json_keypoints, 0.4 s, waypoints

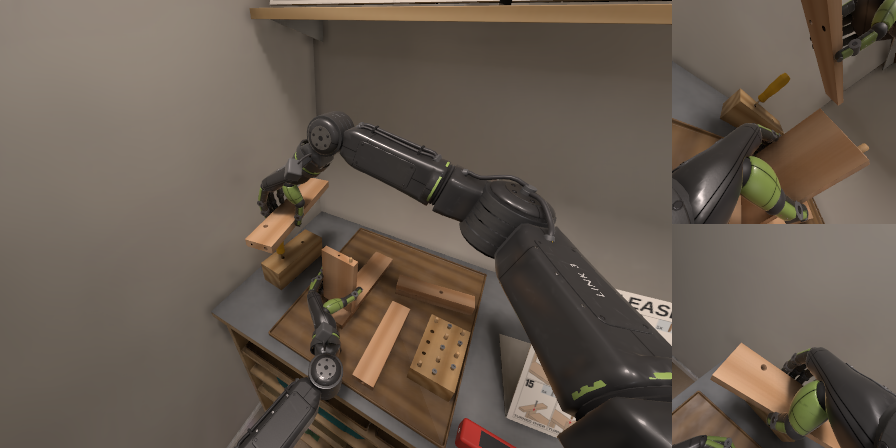R 600 -13 279, -1 3 -100, 57 82 2, 53, tips 14 13 124, 22 81 125, 4 82 126, -12 82 122, -28 75 109. L 545 -130 99, 65 -76 1, -76 -65 0, 86, tips 15 6 124, 22 -103 125, 5 -88 127, -12 -93 123, -29 -96 107. Base. Head -13 38. Camera 108 -20 632, 77 -17 -61, -22 -98 0
{"right": {"points": [600.9, -16.1, 398.7, 579.3, -43.0, 278.0, 621.0, 17.2, 279.4], "thumb": [13.9, 13.0, 124.3], "index": [21.5, 80.9, 125.4], "middle": [4.3, 81.5, 125.5], "ring": [-12.3, 81.9, 122.0], "little": [-27.5, 75.3, 109.4]}, "left": {"points": [467.0, -39.1, 97.7, 505.1, -164.7, 99.5, 585.7, -95.2, 99.3], "thumb": [14.9, 5.7, 123.9], "index": [22.0, -102.9, 125.2], "middle": [4.6, -88.4, 126.7], "ring": [-12.4, -92.7, 122.7], "little": [-28.7, -96.0, 106.5]}, "base": [0.0, 0.0, 0.000], "head": [-0.222, 0.659]}

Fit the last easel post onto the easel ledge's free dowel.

{"right": {"points": [601.1, -16.0, 399.3, 584.0, -37.0, 278.8, 617.3, 11.1, 279.9], "thumb": [17.4, 65.1, 103.5], "index": [20.6, 50.2, 118.3], "middle": [4.7, 63.6, 121.1], "ring": [-11.8, 74.1, 121.1], "little": [-27.8, 73.8, 109.4]}, "left": {"points": [473.5, -6.5, 98.0, 524.1, -124.4, 99.1, 589.7, -61.0, 99.1], "thumb": [12.6, -48.5, 120.9], "index": [22.3, -81.8, 129.2], "middle": [4.2, -75.9, 124.9], "ring": [-11.6, -85.2, 122.9], "little": [-29.1, -92.5, 107.8]}, "base": [-5.2, -5.5, -0.049]}
